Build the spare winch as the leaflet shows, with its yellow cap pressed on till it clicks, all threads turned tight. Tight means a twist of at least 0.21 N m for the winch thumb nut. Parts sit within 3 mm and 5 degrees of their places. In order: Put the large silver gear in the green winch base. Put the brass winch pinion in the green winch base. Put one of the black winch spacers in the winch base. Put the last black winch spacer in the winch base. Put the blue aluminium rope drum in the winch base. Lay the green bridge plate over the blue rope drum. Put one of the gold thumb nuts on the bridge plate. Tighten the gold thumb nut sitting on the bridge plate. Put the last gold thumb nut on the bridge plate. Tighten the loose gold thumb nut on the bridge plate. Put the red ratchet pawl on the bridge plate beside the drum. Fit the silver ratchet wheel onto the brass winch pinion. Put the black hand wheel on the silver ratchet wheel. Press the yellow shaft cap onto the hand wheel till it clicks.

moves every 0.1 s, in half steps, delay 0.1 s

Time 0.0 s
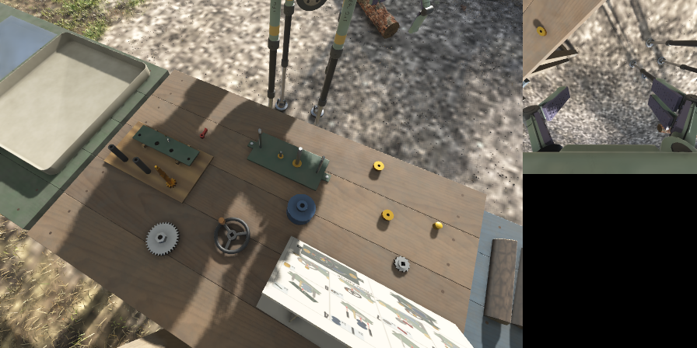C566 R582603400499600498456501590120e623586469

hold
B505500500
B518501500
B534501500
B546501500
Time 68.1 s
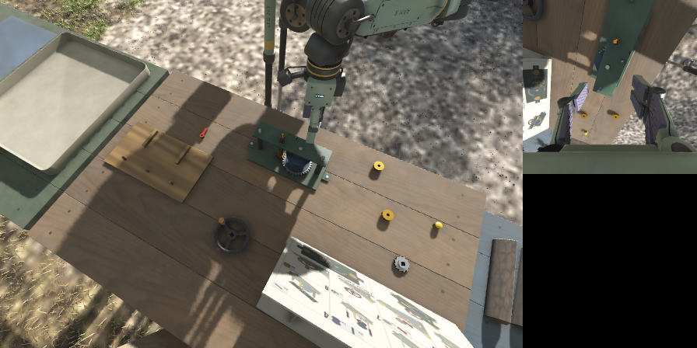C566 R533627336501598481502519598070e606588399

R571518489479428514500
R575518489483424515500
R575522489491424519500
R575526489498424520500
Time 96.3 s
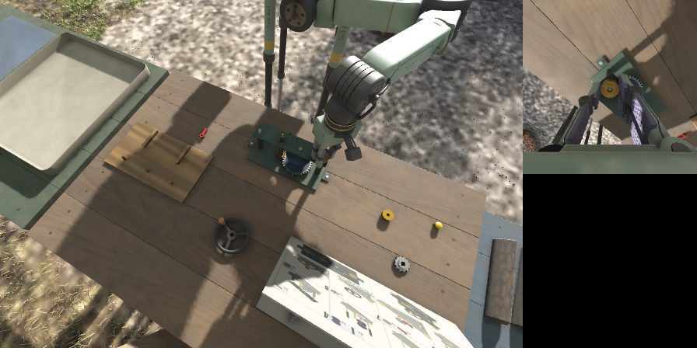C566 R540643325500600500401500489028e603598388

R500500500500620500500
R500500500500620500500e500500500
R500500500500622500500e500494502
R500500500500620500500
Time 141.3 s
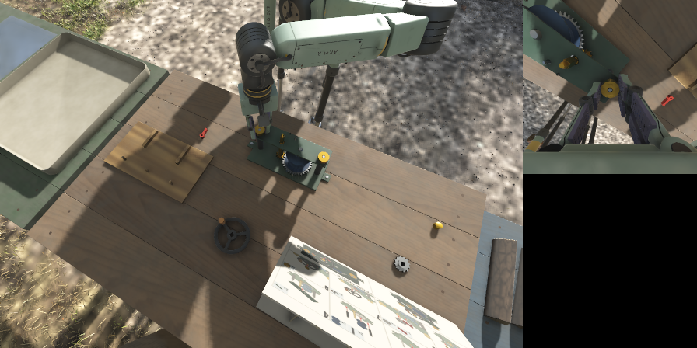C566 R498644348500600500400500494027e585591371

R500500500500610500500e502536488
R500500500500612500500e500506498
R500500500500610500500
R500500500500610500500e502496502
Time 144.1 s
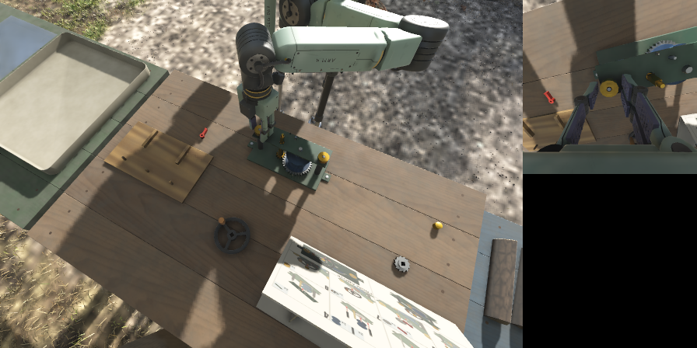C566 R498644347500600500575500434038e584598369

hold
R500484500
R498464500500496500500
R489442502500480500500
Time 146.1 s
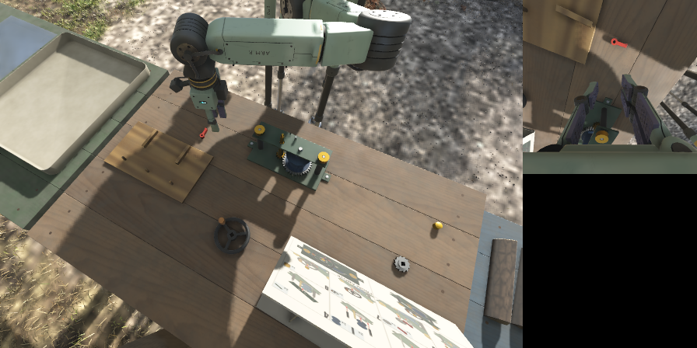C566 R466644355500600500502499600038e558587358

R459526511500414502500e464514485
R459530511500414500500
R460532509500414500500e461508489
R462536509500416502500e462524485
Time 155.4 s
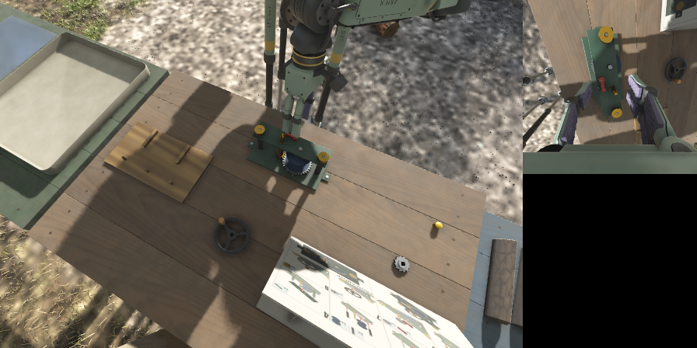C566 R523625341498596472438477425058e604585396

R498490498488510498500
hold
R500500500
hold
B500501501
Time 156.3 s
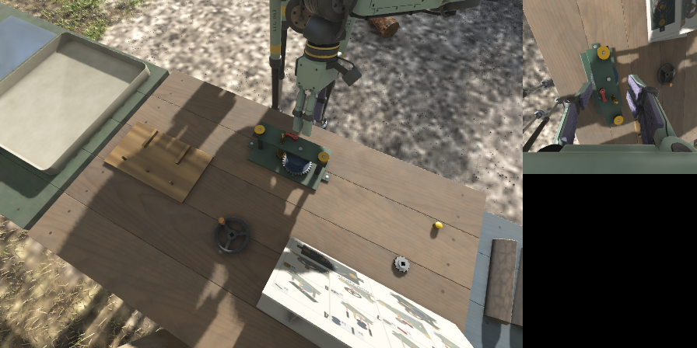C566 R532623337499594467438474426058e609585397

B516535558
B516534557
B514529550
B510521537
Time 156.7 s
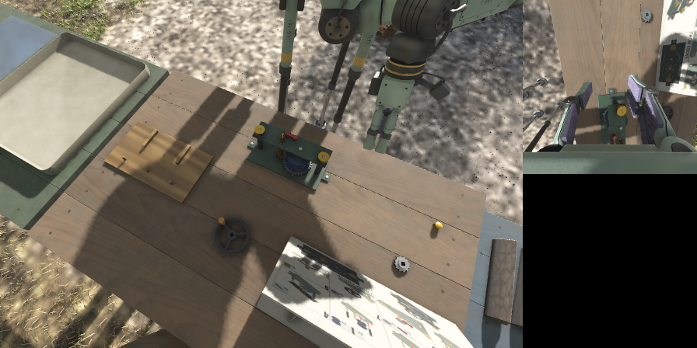C566 R575624325504595468453473416058e642586399

B505511520
hold
hold
hold
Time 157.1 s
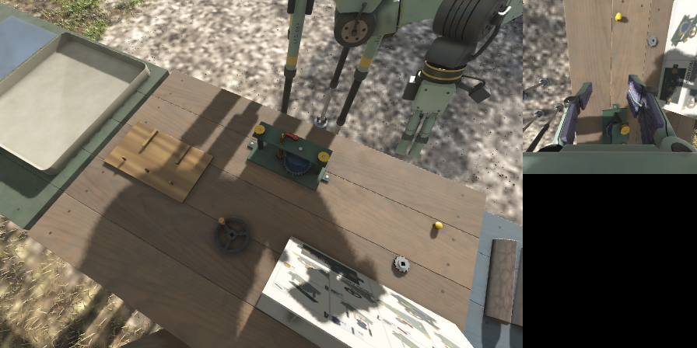C566 R583624324506595468456473414058e647586400

R502500500
hold
hold
R500500498
R500506488500506498500
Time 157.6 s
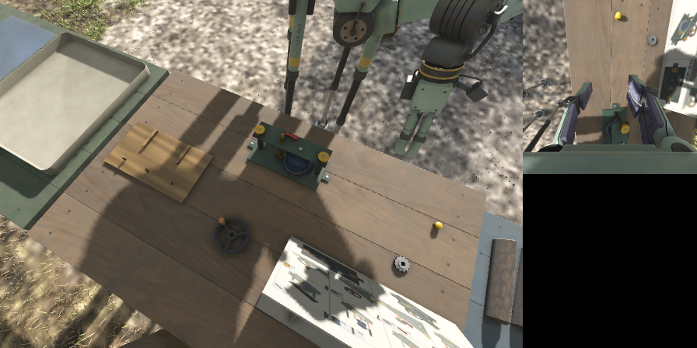C566 R583624324506594468456474414058e647585400

R501512474501514496500
R503524450501526492500
R505534426502538488500
R507544408503548484500
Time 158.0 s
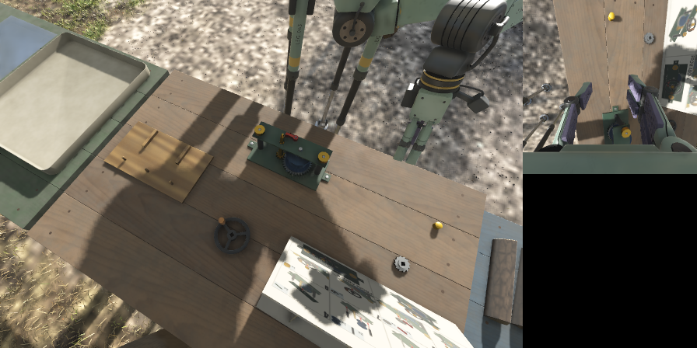C566 R583627316505595468443477421058e646588393

R506548397503552482500
R506550391502556480500
R506550389504556480500
R507550394509556483500
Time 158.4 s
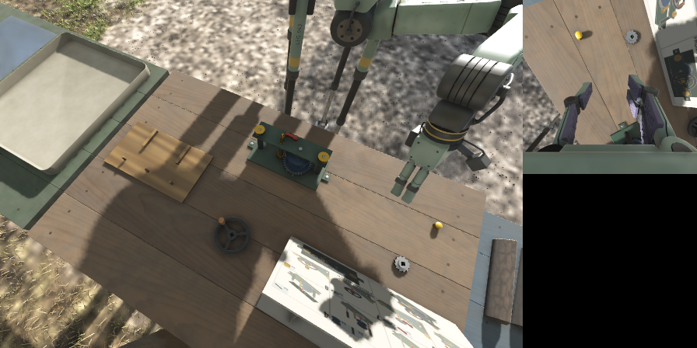C566 R585637295505595469415488449058e641594378

R507550394517556487500
R507550396524556492500
R505548403531552496500
R505552416533546498500
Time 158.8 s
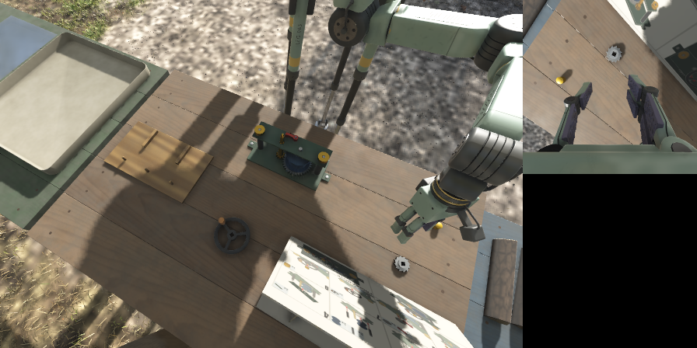C566 R586648273502599483401500486058e627600358

R502554435526536501500
R503548460516524501500
R501536482506512499500
R501518496
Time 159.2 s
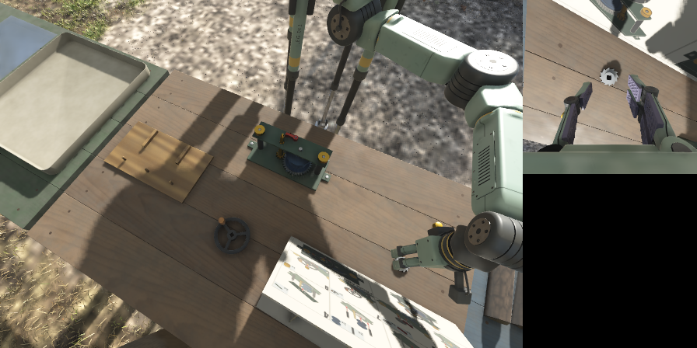C566 R587657261500600500400500508058e615605347

hold
hold
hold
R500516498
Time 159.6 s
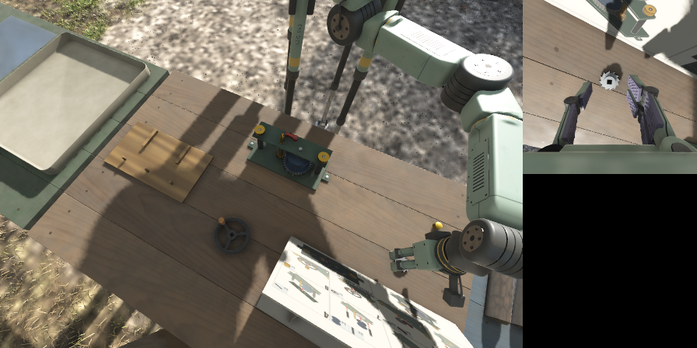C566 R587660261500600500400500509058e614606347

R502532498
R502538498
R502530500
R500518500
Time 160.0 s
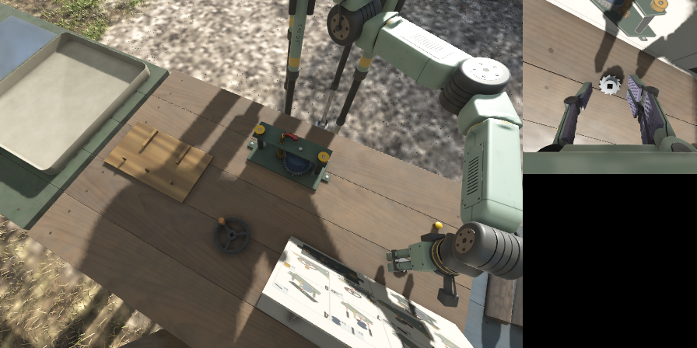C566 R587665261500600500400500509058e615609346

hold
hold
hold
R500500500500500502460
R500500500500500502460
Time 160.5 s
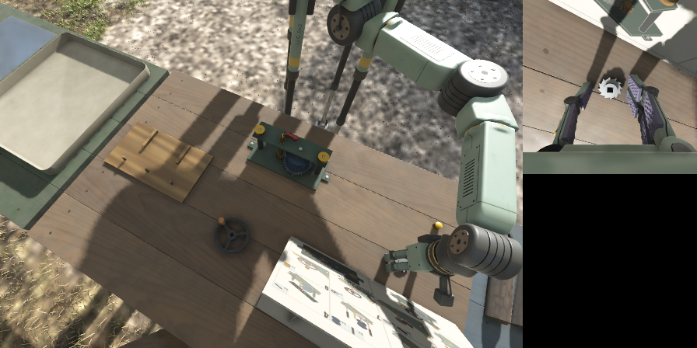C566 R587667261500600500400500509058e615610347

R500500500500500500460
R500500500500500500460
R500500500500500500460
R500500500500500500463
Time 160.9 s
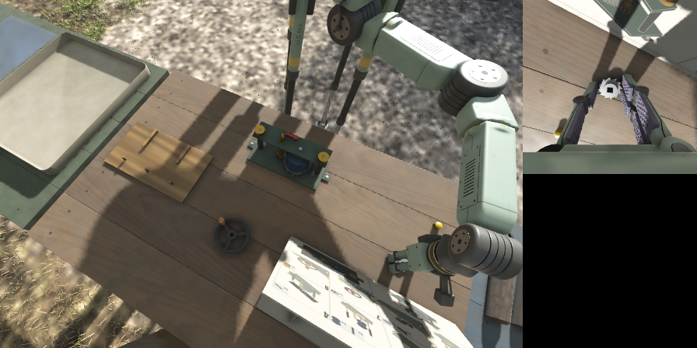C566 R587667261500600500400500509037e615610347

hold
hold
R500490500
R500474502
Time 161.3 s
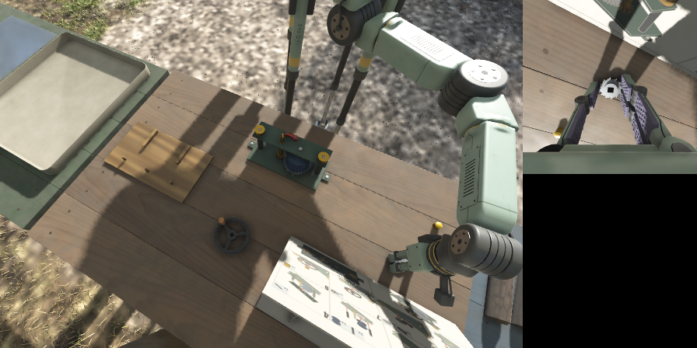C566 R587667261500600500400500509036e615610347

R490452512496502499500
R472430531490504500500
R452424554482506501500e553466546
R436436574476508500500e561474556
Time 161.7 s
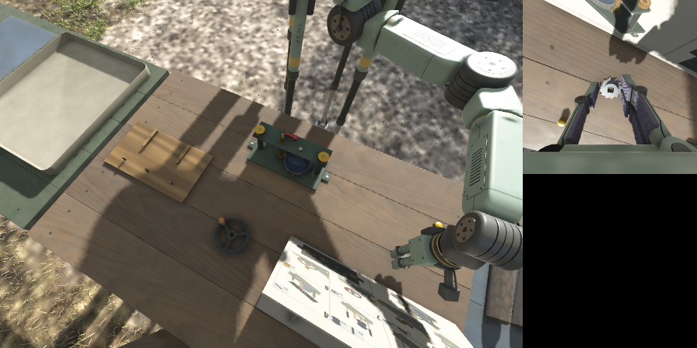C566 R583656265500600494401501511036e621603352

R423448586474508499500
R418454591473508501500
R421458589479510502500
R421458589486510501500
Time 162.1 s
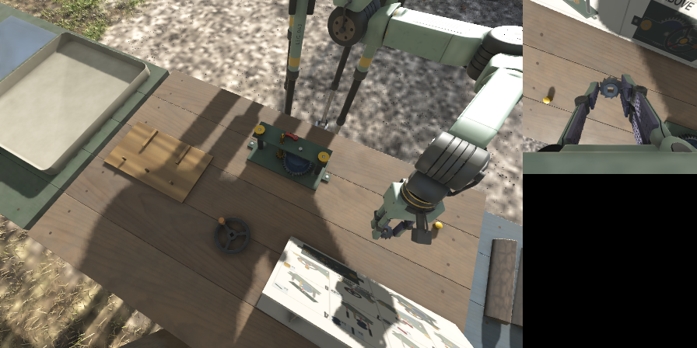C566 R567645283500597474401504517036e631598363

R418458591491510503500
R418460593497510504500
R420460593504510503500
R418462595508510501500
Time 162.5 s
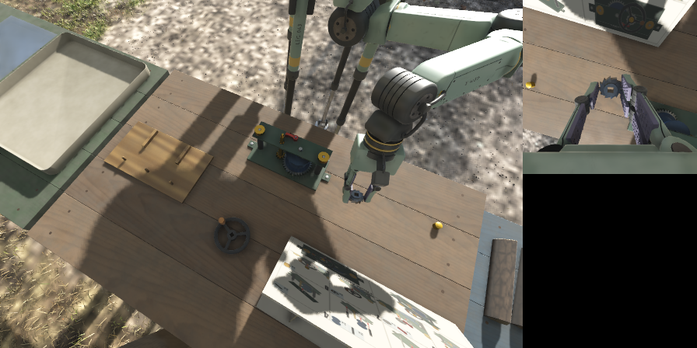C566 R551636302496595468403504524036e630591365

R418468595514510501500
R415470596520510502500
R415474596523510498500
R415478598525510496500
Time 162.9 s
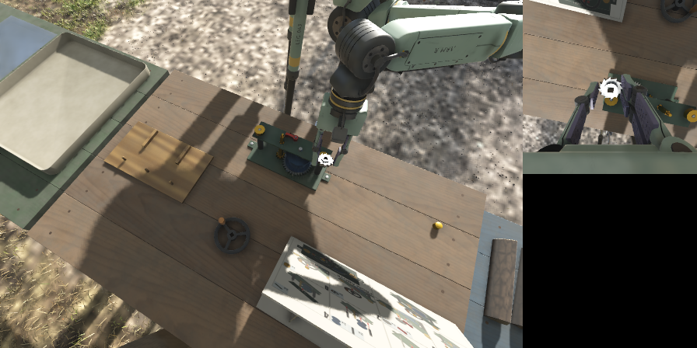C566 R533629323494598479405501531036e621583359

R420490593528510493500
R425506586528510493500e422494449
R441522567522508492500e433526445
R467534537e463542459
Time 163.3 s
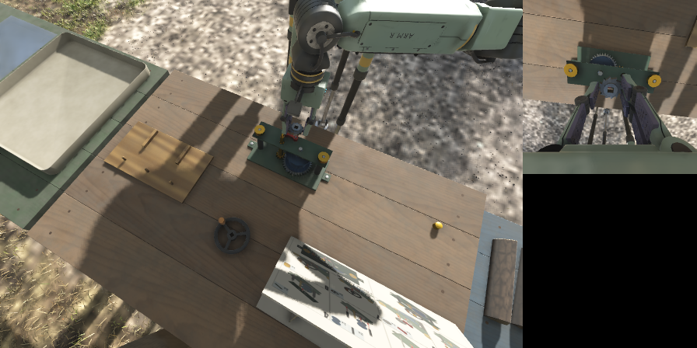C566 R518629342499600496407500538036e606582349

R490530512
R500514502502500500500
hold
hold
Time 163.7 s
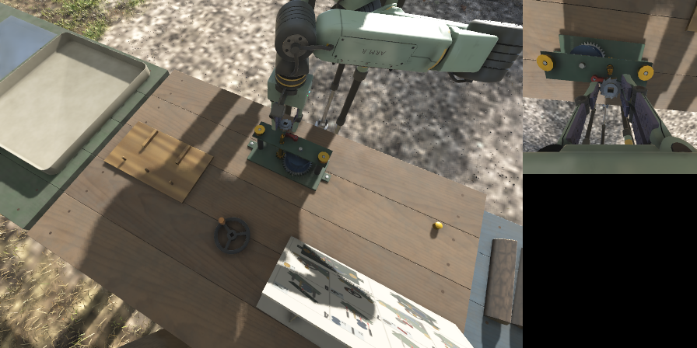C566 R515634344500600500408501538036e604586347

hold
R496500489
R492502478
R490506476500498500500
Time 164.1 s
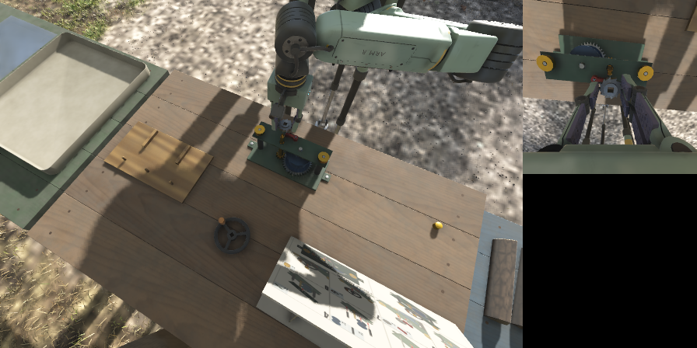C566 R515634343500600500408500538036e603586346

R492510478
R496512487
R499512496
R500512500
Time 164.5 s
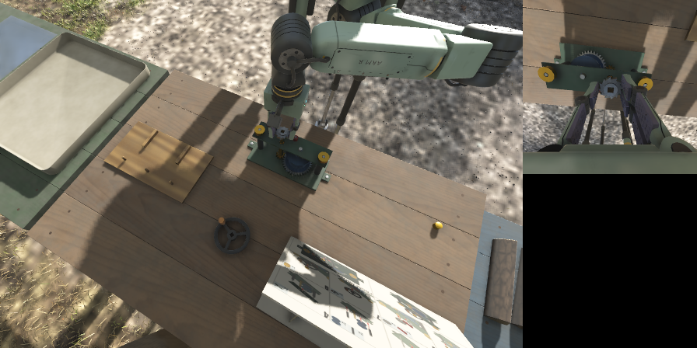C566 R513636339500600500407500538036e602587345

R500514500
R500512500
R500510500
R500506500
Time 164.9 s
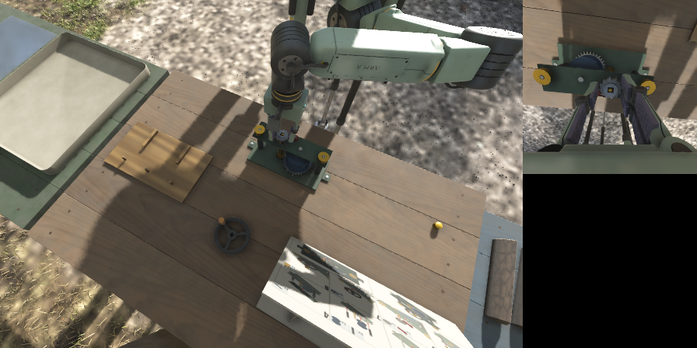C566 R513638339500600500407501538036e603588345

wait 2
R500500500
hold
R500506500
R500514500
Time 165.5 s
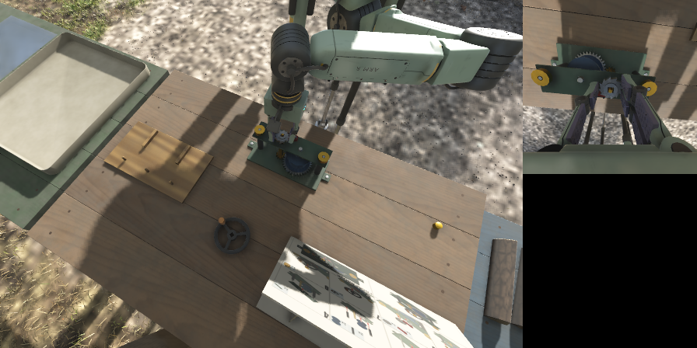C566 R513639339500600500407501538036e603588345

R500518500
R500518500
R500516500
R500514500
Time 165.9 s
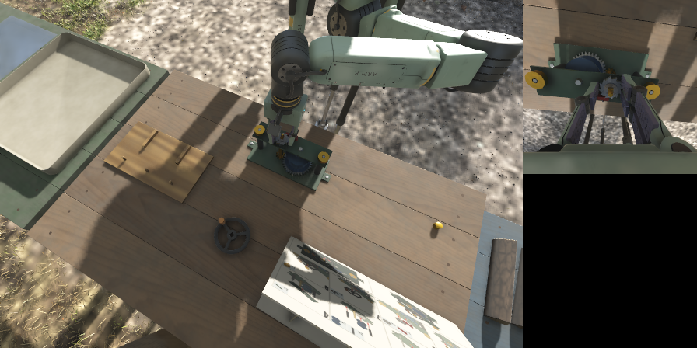C566 R513643339500600500407500538036e603590344

R500510500
hold
hold
R500500500500502500511
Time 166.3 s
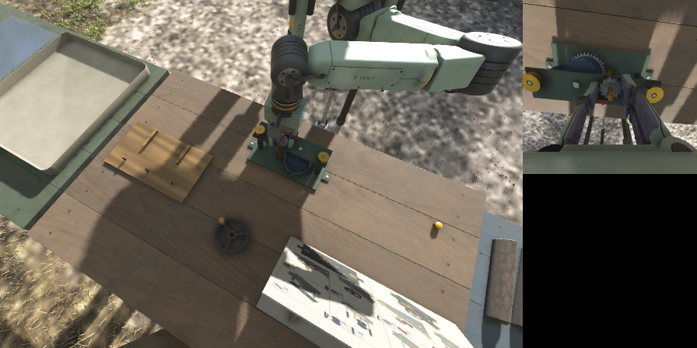C566 R513645339500600500407500538036e603590344

hold
R500500500500500500500
hold
hold
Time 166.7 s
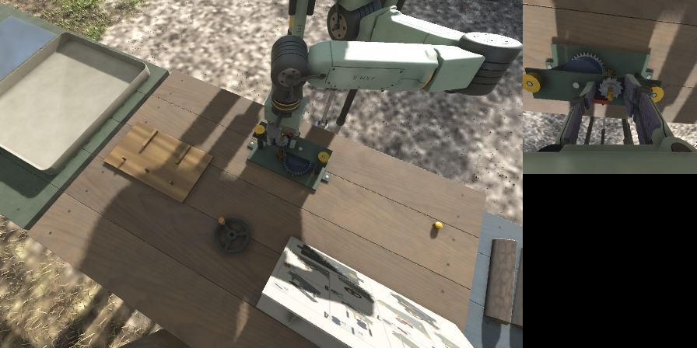C566 R513645339500600500408500538047e603590344

hold
R500486500500500500540
R500466500500500500540
R500434498500500500540
R495414493498500502540e490468508
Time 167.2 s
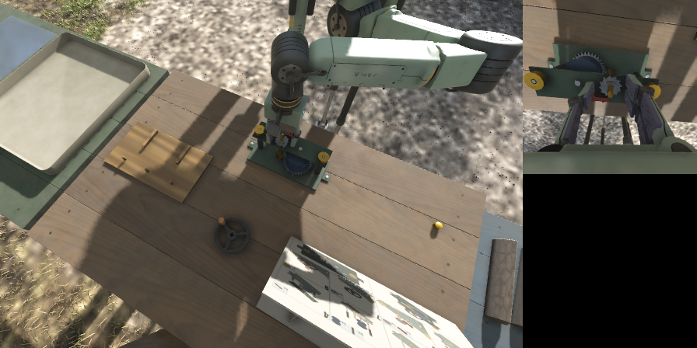C566 R513641339500600500408500538054e603589345

R477424461484498507540e485470505
R456450427471496515540e482478501
R444486404467494516535e477494492
R439514398469494517500
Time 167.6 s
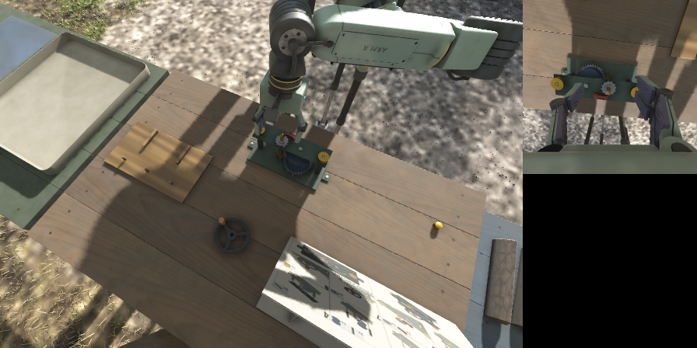C566 R509627331495599489407499537088e600583346

R440532396475494512500
R439540398484494507500
R441546400491494503500
R441550400494494499500
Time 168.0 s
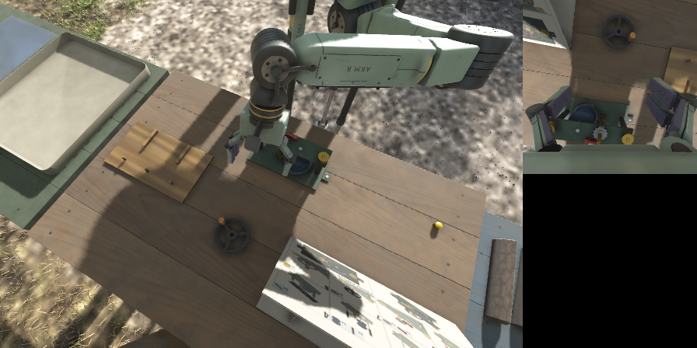C566 R495632307488595472405497532114e588586340

R443552402496494499500
R446552407498494500500
R452560418498496500500
R461564434496496497500
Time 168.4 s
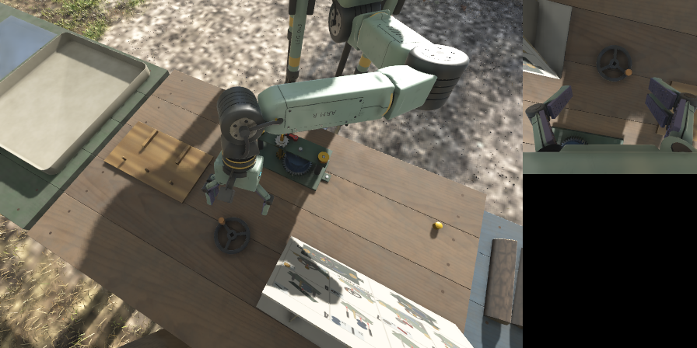C566 R483643287490595471404499528114e572593335

R477556461
R489544484
R499526496
hold
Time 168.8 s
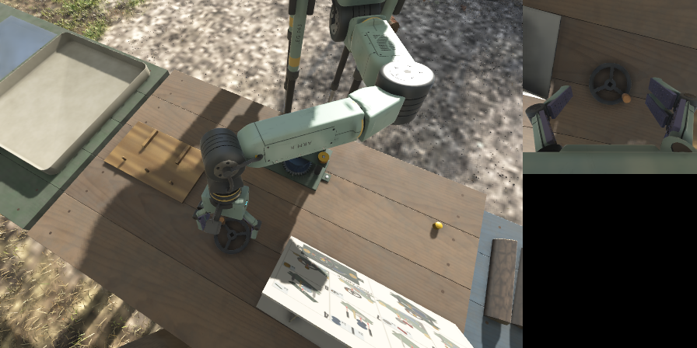C566 R479653280492595470404500526114e567598333

hold
hold
R500514500500502500500
R498530500500504500500
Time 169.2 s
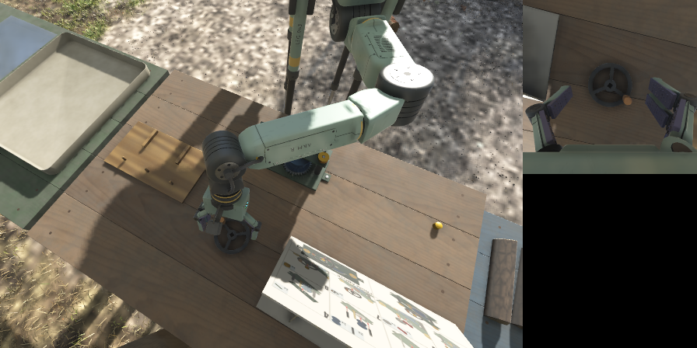C566 R479654280492595469404500527114e567598333

R500552500
R500562500
R500552500
R498534500
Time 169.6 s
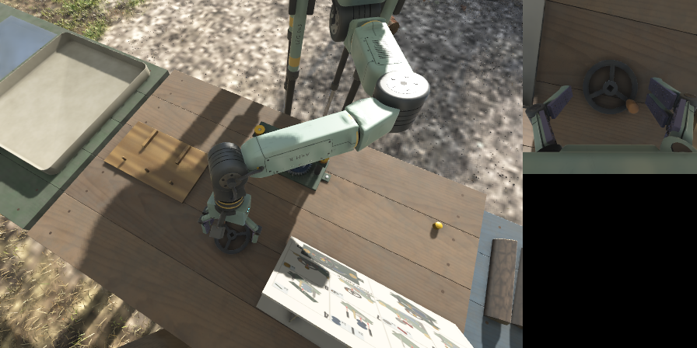C566 R479666280491595470404500528114e568604332

R500514500
hold
hold
hold
R500500500500500500460
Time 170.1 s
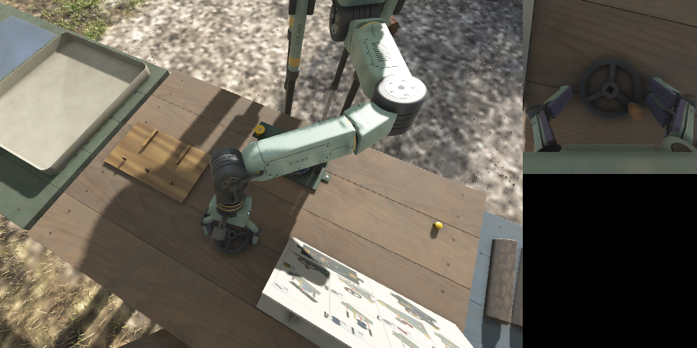C566 R479668280491595470404500528114e568605332

R500500500500500500460
R500500500500500500460
R500500500500500500460
R500500500500500500460
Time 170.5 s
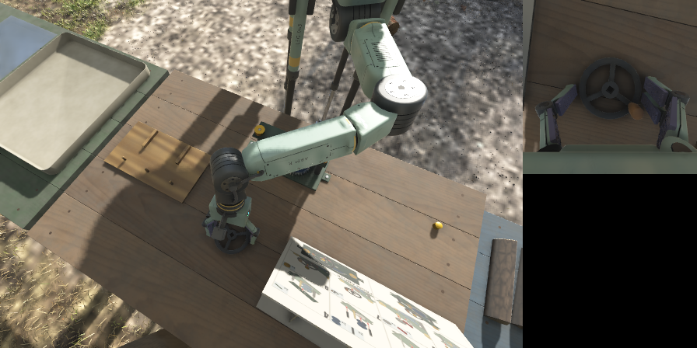C566 R479668280491595470404500528097e568605332

R500500500500500500490
R500500500500500500490
R500500500500500500490
R500498500
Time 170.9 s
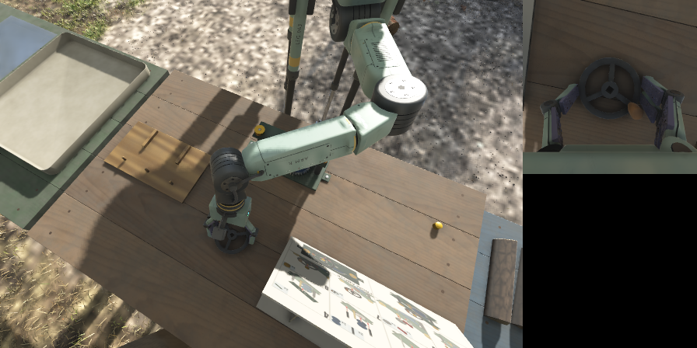C566 R479668280491595470404500528096e568605332

R500482500
R501462504
R510432522500496500500
R520410544500490500500
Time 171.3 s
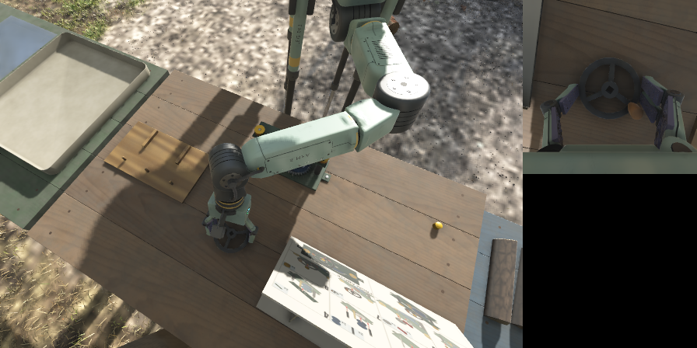C566 R479660282491595469404500527096e569601333

R533408573502484500500
R544422591502480500500
R549432600502478500500e553452522
R548432604502478500500e547458523
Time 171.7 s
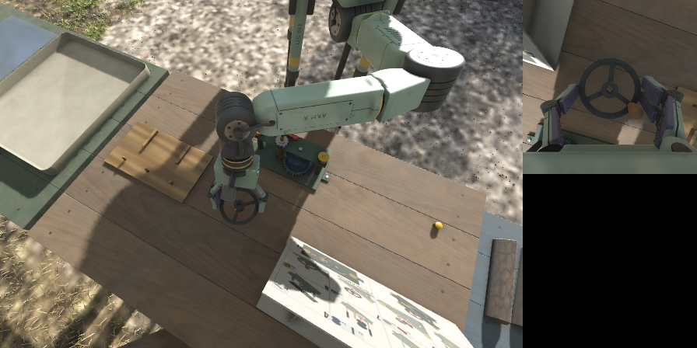C566 R488643300494595468401499514096e580589337

R548434606502478498500e540480515
R550438607502476498500e534480516
R553448611502474498500e533468522
R555460612502474498500e532462526
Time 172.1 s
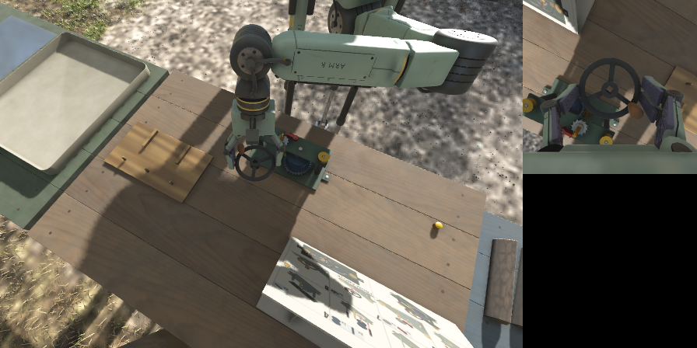C566 R498630322500595468400499497096e588583342

R553484609502476498500
R548510596503478496500
R531530567502486498500
R513534529502494498500
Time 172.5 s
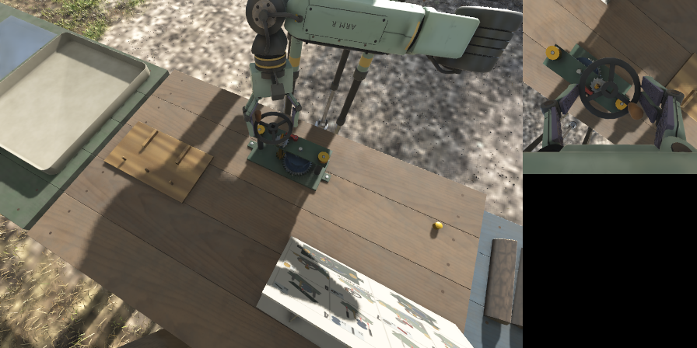C566 R507629341505595468401500484096e593578345

R503524509
hold
hold
hold
R511502494
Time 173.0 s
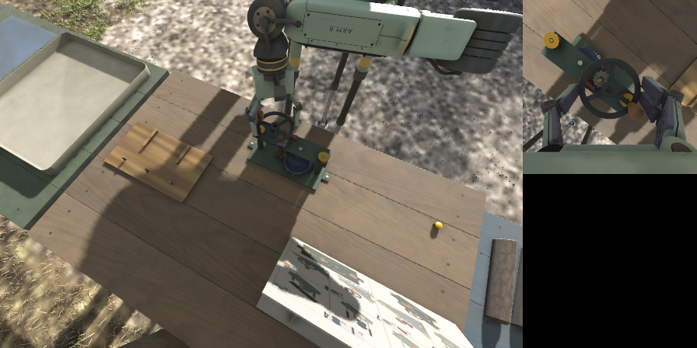C566 R508633343506595469402500482096e593579345

R520506489500500502500
R525508488
R520510489
R511512494
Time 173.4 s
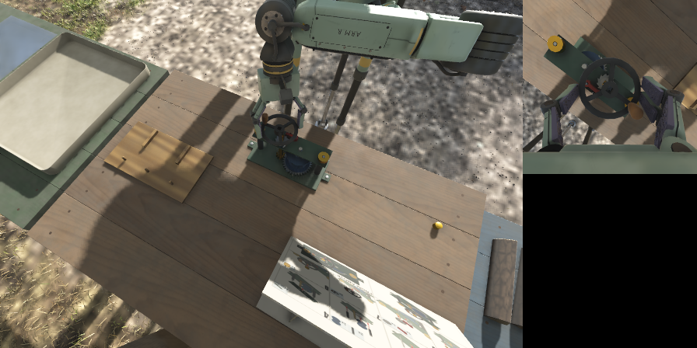C566 R512635341505595469402499482096e599581346

R504512499
R502514500
R500514500
R500512500
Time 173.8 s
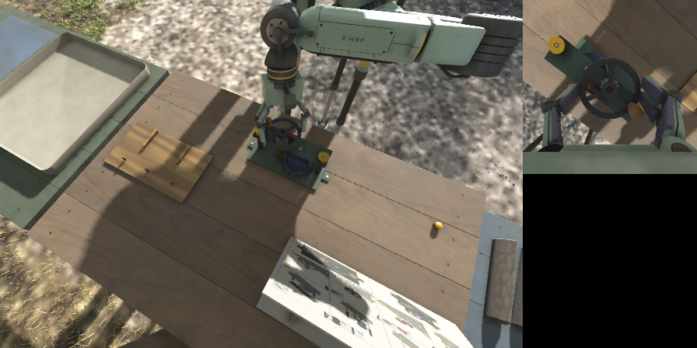C566 R513638340505595469402500482096e599582346

R500510500
R500506500
hold
hold
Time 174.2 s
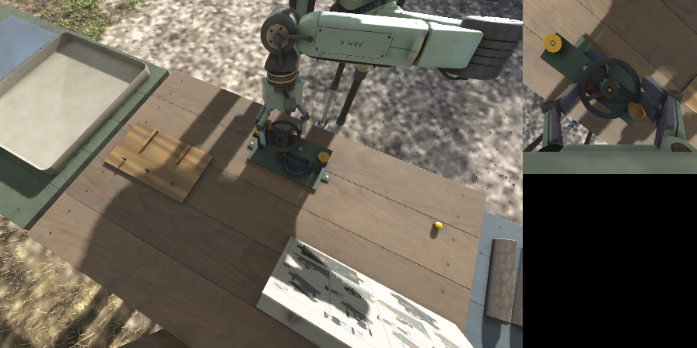C566 R513640340505595469402499482096e599583346

R500504500500502500500
R500508500500506500500
R500512500500506500500
R500510500500504500500
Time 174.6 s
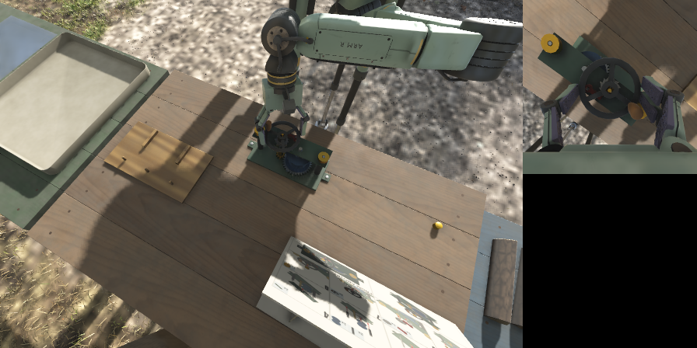C566 R513641340504595469401499485096e600584345

R500506500
R500502500500502500500e501510496
hold
hold
